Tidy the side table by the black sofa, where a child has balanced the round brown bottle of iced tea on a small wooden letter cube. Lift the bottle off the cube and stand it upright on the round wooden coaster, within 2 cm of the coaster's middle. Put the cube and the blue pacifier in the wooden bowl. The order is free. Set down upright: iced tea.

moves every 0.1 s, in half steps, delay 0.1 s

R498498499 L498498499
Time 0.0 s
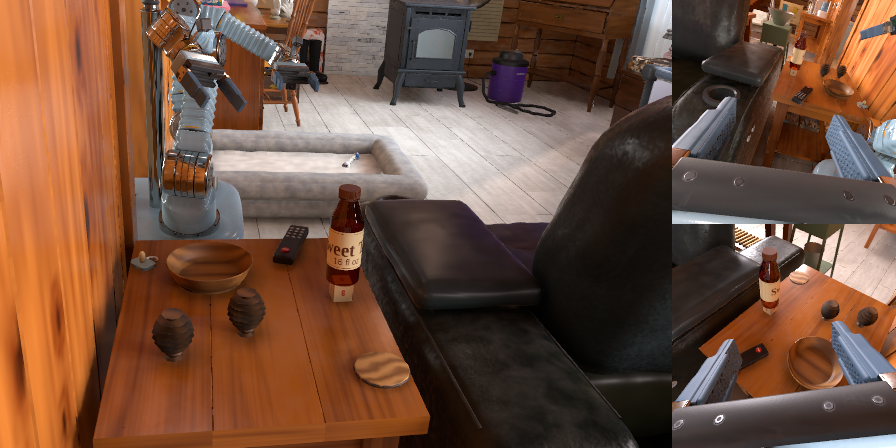C524 R447584575561550438440477423094e418576688 L480600707527515405404496472094e390563764

R507504492501502498500
R520512484503504497500
R543526468504506495500
R562536456504510495500
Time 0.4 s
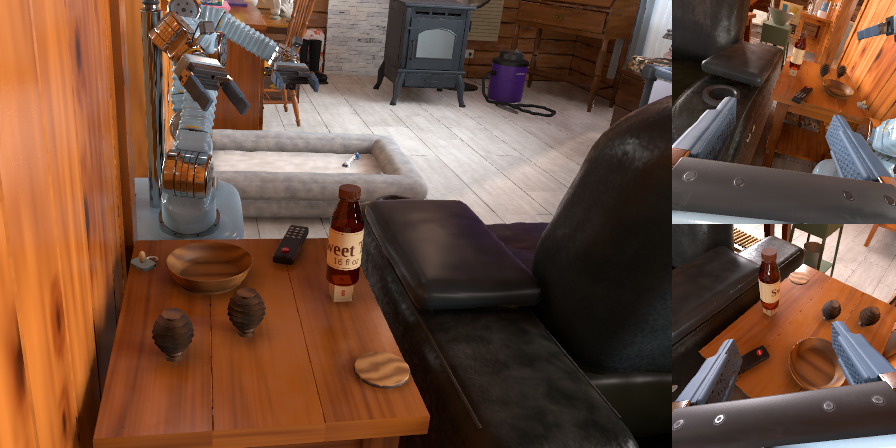C524 R450585573560550437439478424094e419575687 L480600708527515405404496472094e389563764

R576546446506512494500
R584550443507512492500
R587552439508514490500
R588552438508514490500e538474446
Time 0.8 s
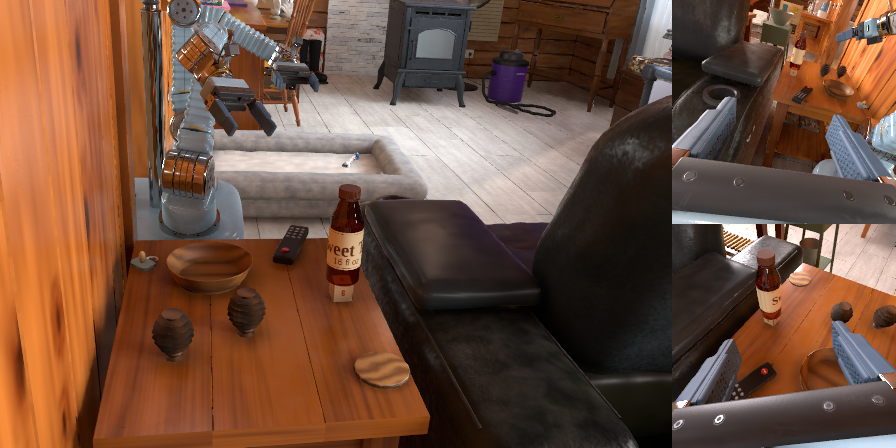C524 R465595563557550435432484428094e425572681 L480600708527515405404496472094e389563764

R590552438508514490500e540474440
R590552438506514489500e535474432
R589552440506514489500e530476426
R587552439506514489500e523474415
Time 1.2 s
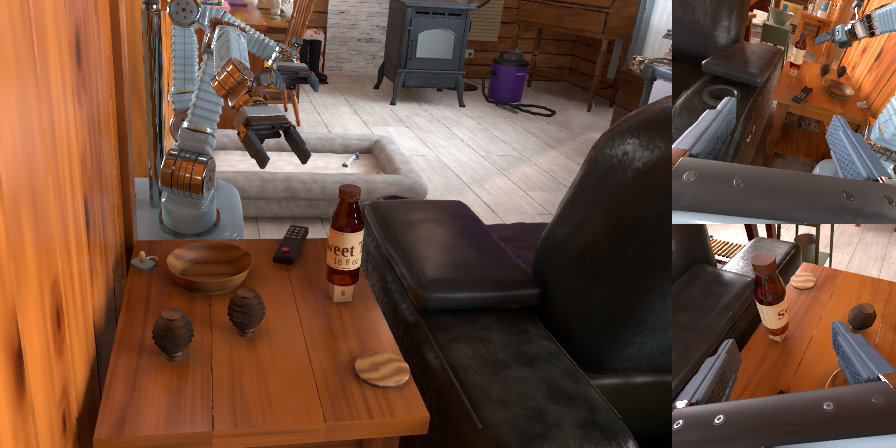C524 R483605551554550432425492435094e433567669 L480600708527515405404496472094e389563764

R582550442507512492500e507472403
R577546444505510493500 L498496499
R561536454502508494500
R541526461501504496500
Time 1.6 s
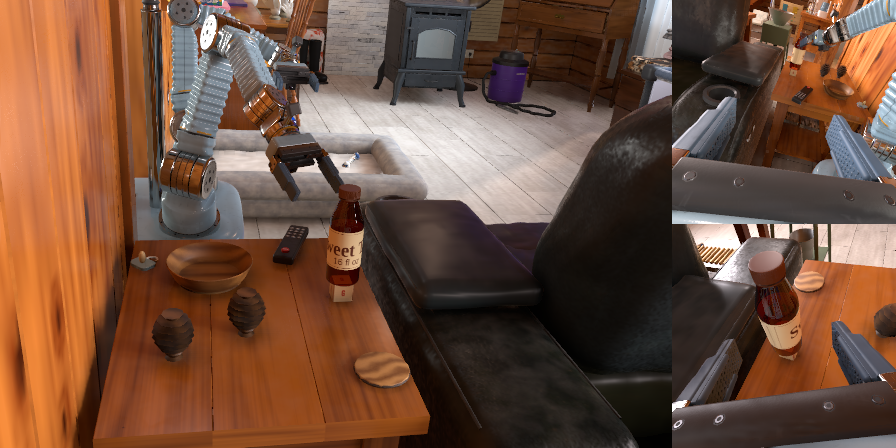C524 R499616539551551430420499441094e436562651 L480600707527515405404496472094e389563764

R519512475
hold
R503496499
hold
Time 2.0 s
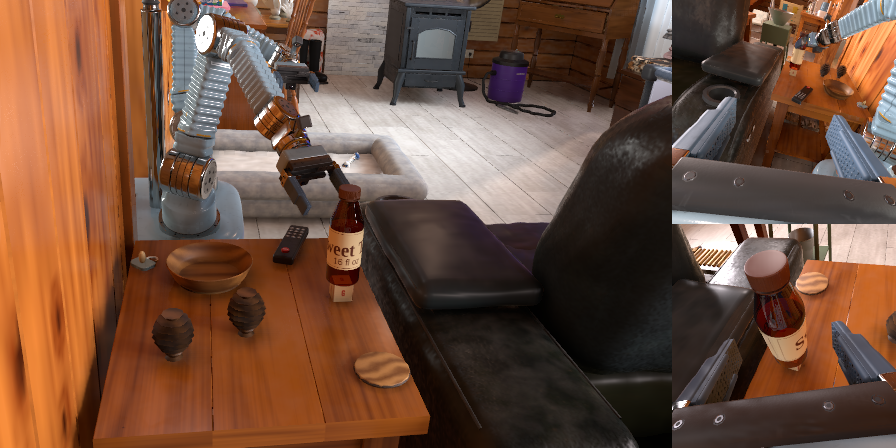C524 R503619535550551430419500442094e435560641 L480600707527515405404496472094e389563764

hold
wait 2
R496494499
hold
hold
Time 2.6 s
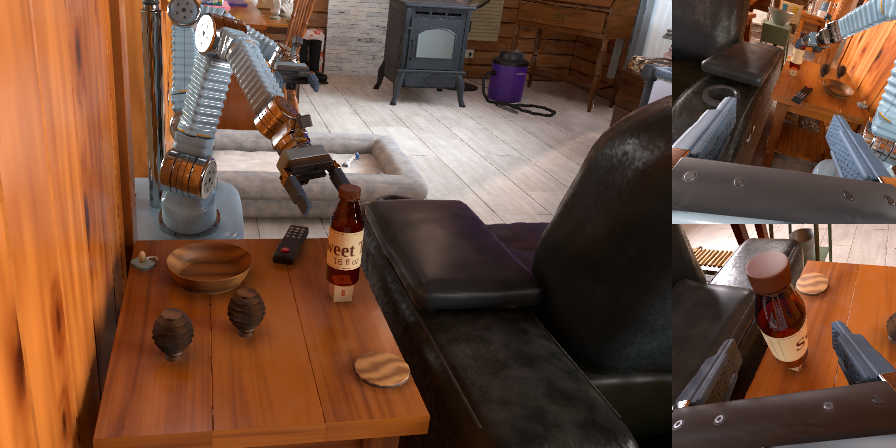C524 R503618535550550430419500441094e435560641 L480600707527515405404496472094e389563764

R497496501
hold
hold
R507506487
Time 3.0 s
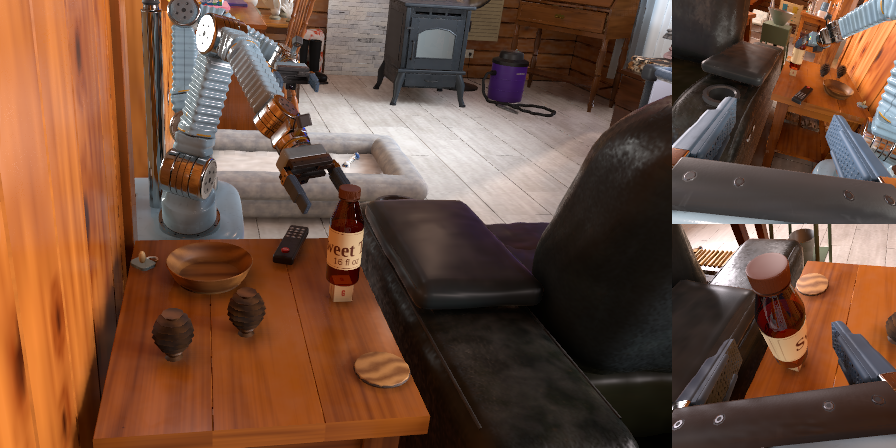C524 R503618535551550430419500441094e436560641 L480600707527515405404496472094e389563764

R517516474
R529526459
R533530454
R536532453
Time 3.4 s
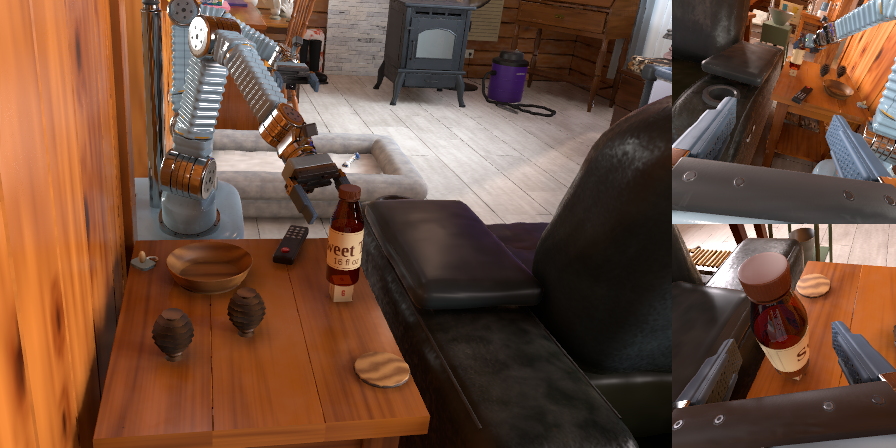C524 R507622530550551430419500442094e433559631 L480600707527515405404496472094e389563764

R536532453
R531524460
R523516470
R512506485
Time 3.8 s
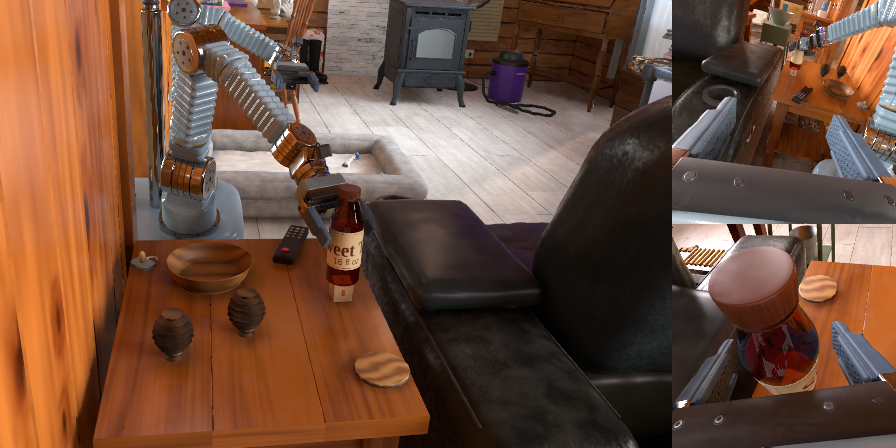C524 R513629521550551430419500442094e429562610 L480600707527516405404496472094e389563764

hold
R500496500
R498494499500500500460
R498496499500500500460
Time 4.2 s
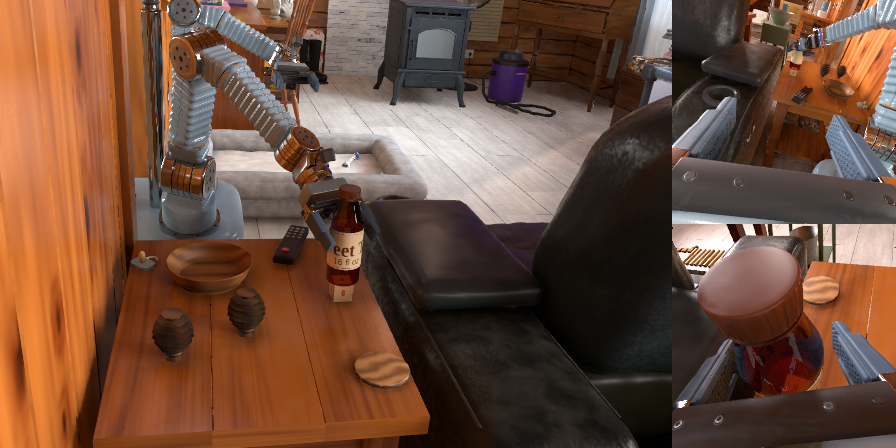C524 R515630520550550430419500441093e428564605 L480600707527516405404496472094e389563764

R497496501501500498464
hold
hold
R499498502500500500500
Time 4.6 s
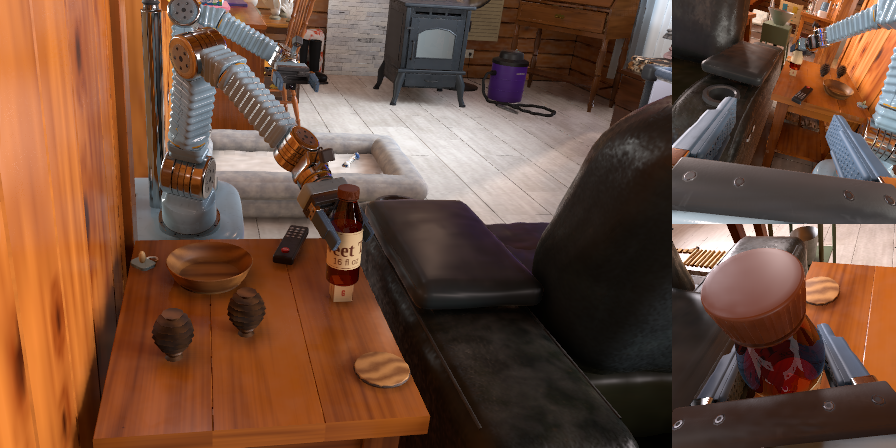C524 R514629520551550430419500441067e428564605 L480600707527516405404496472094e389563764

hold
hold
hold
R500482500
R500466494
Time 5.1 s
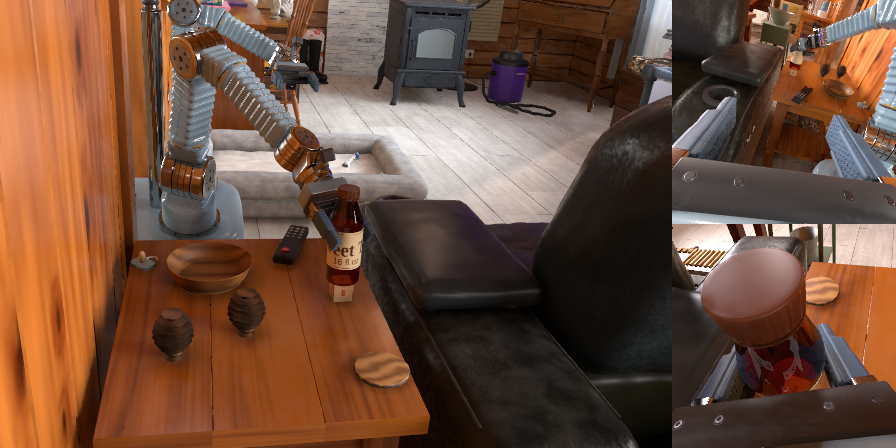C524 R515629520551550430419500441067e428564605 L480600707527516405404496472094e389563764

R504454476500502500500
R507458456498504499500
R516472429498504499500
R523484411498506499500e492550396
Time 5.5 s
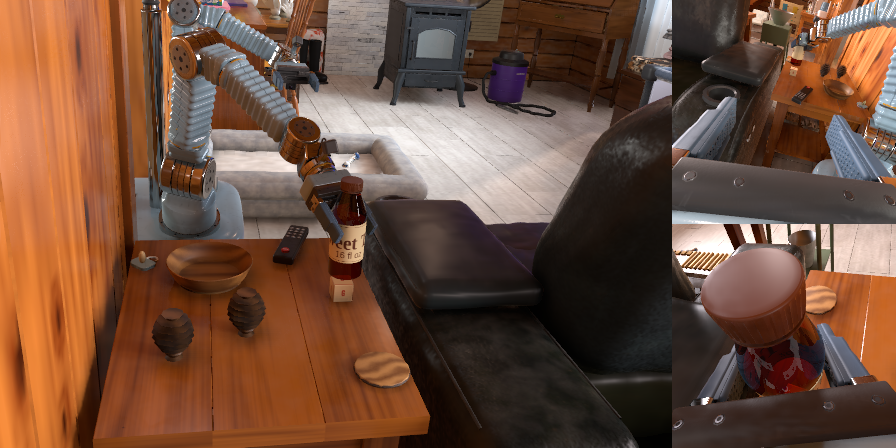C524 R516624516549551429418500443067e428564603 L480600707527516405404496472094e389563764

R526494397501506498500
R526496395499506497500
R524496394499508497500
R526494397498508499500
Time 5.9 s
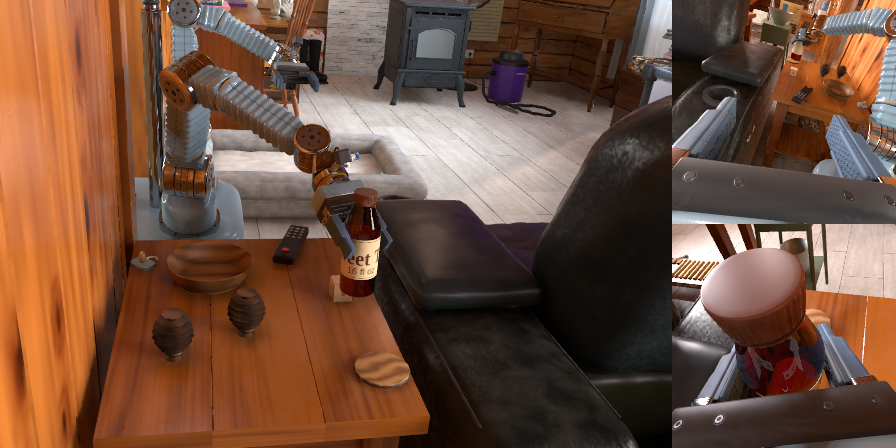C524 R521623496547551428416500446067e428576582 L481600707527516405404496472094e389563764

R526496395498508499500
R525496399496506499500
R523500404496506499500
R521506416496506499500
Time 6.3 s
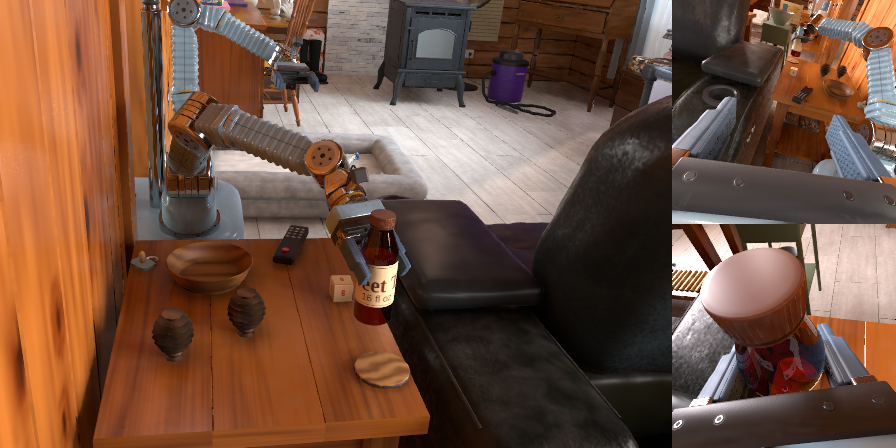C524 R526624476543551426413500450067e437594568 L481600707527516405404496472094e389563764

R515520440499506497500
R508528465
R502528484
R498524495
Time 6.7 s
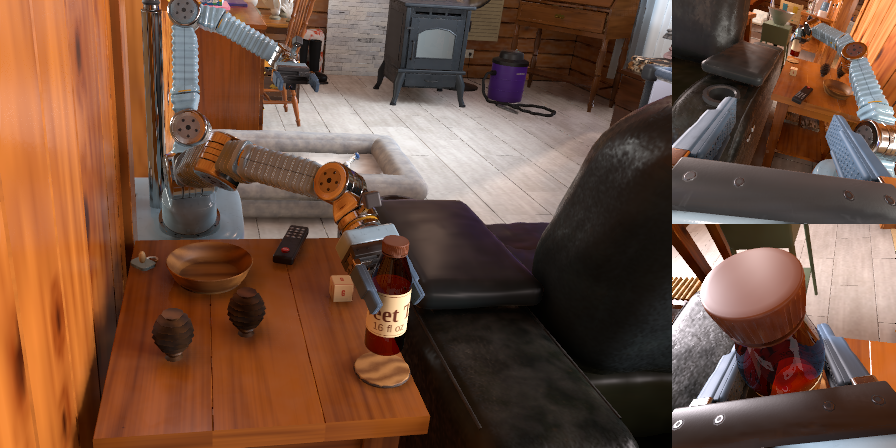C524 R530629463541551424412500453067e449610563 L481600707527516405404496472094e389563764

R497512501
hold
R499492504
hold
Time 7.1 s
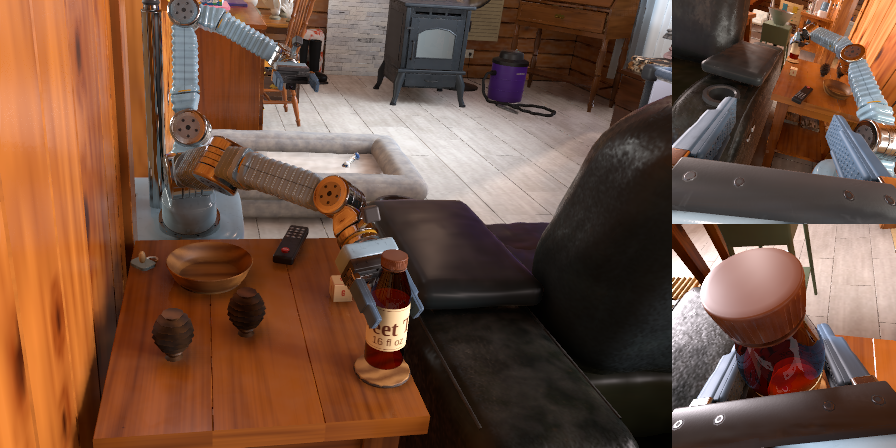C524 R530633462541550424412500453067e448611562 L480600707527516405404496472094e389563764

hold
hold
hold
R499492504
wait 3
R497502503
R497512503
R497518501
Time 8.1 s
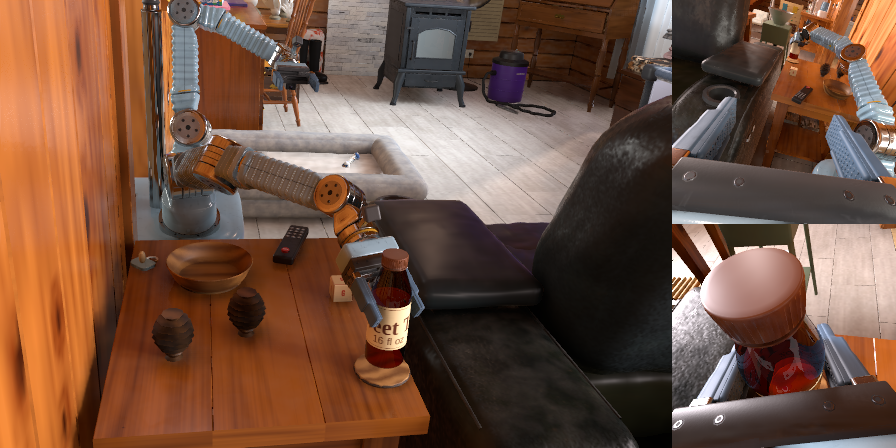C524 R530633462541550424412500453067e448610562 L481600707527516405404496472094e389563764

R499516502500500500527
R497508501
hold
R497500501
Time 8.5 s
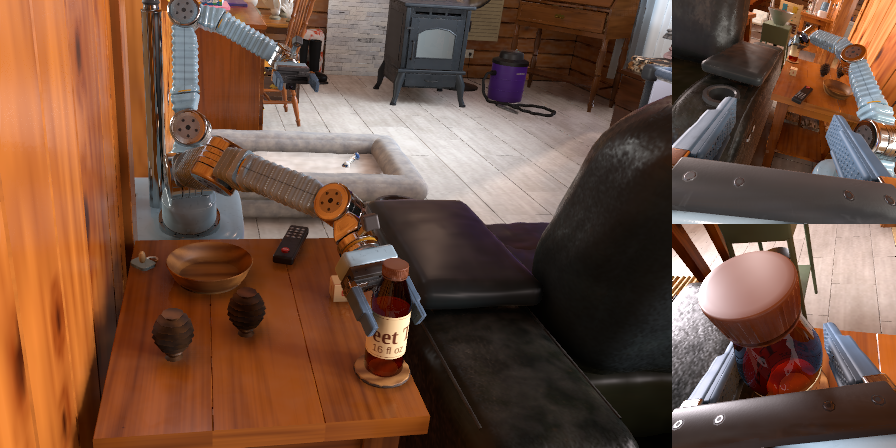C524 R530637462541550424412500453086e447611561 L480600707527516405404496472094e389563764

R497496503
R491484514
R484470528
R472452550
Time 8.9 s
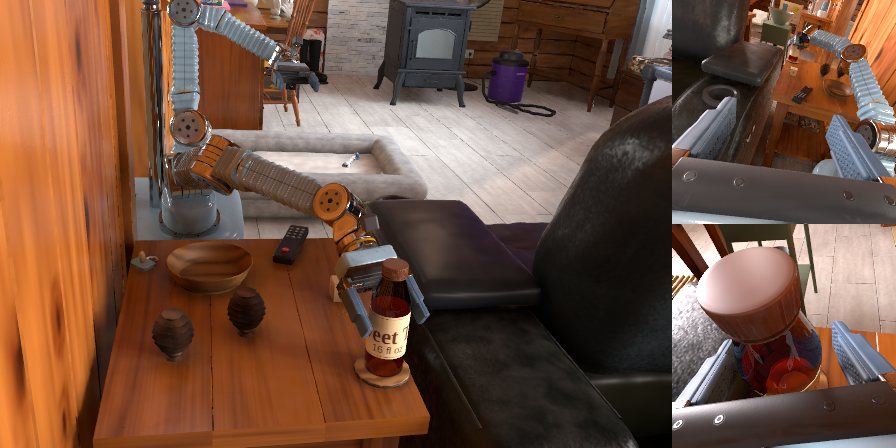C524 R529637463541550424412500453094e446610562 L481600707527516405404496472094e389563764

R465442568502502501497
R461448588508506503500
R462466603515510505492e459418551
R466496615525514509500
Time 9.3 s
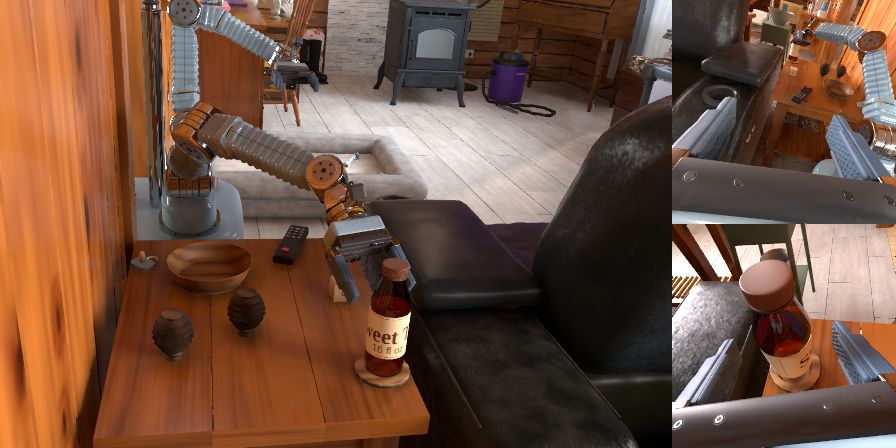C524 R523628475539551424411501455094e436593568 L480600707527516405404496472094e389563764

R469518618532518511486
R473530620537520511500
R472532622537522511495
R472532622536522513500
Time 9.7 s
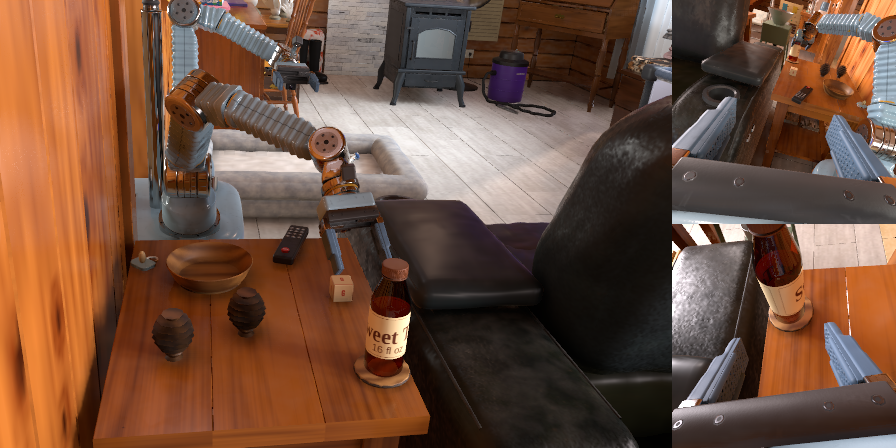C524 R517630497528566431406503465080e432581578 L481600707527516405404496472094e389564764

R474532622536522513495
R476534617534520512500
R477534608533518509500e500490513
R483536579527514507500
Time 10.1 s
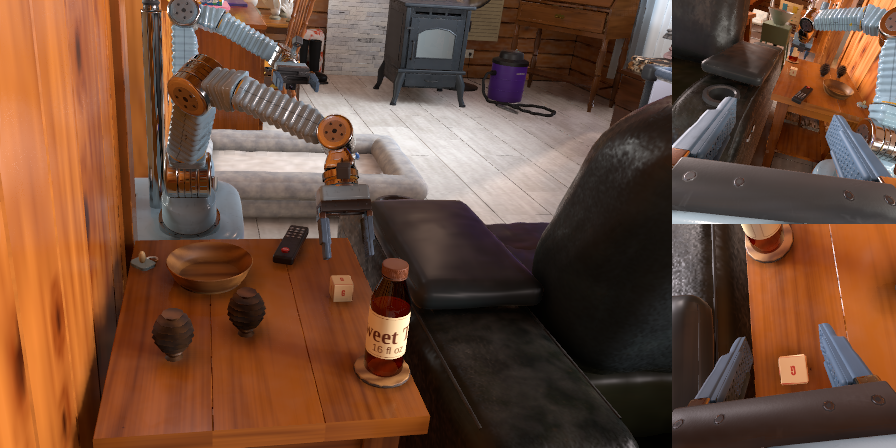C524 R512637520513582444402502479070e432576585 L481600707527516405404496472094e389564764

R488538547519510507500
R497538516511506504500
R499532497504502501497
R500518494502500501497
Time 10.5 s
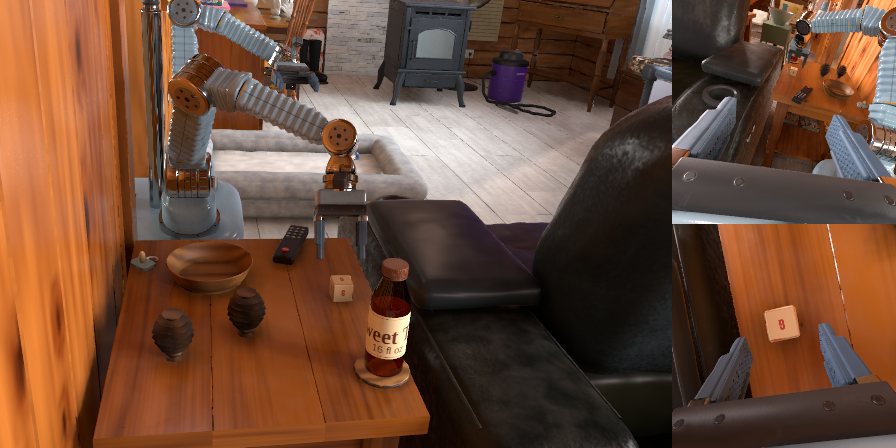C524 R510645531506589455401500487070e432576584 L480600707527516405404496472094e389563764

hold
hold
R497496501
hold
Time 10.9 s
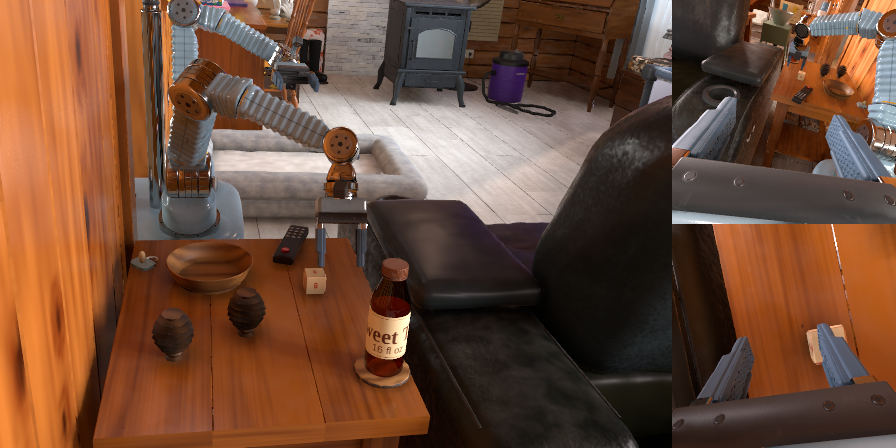C524 R510648530505589455401499487067e433578582 L480600707527516405404496472094e389563764

hold
hold
R485492507
R469488517501500498500
R449482531503500499500
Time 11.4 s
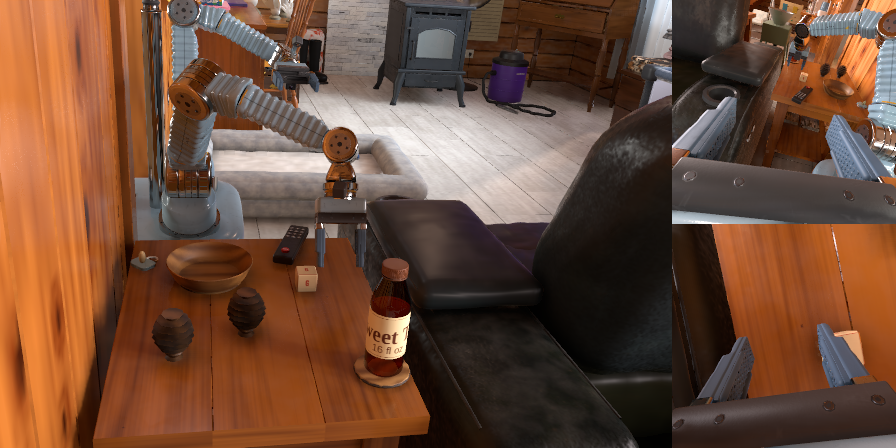C524 R509648530505589455401499487067e432577583 L481600707527516405404496472094e389563764

R436480537
R435488534504500501500
R443500524
R462522506
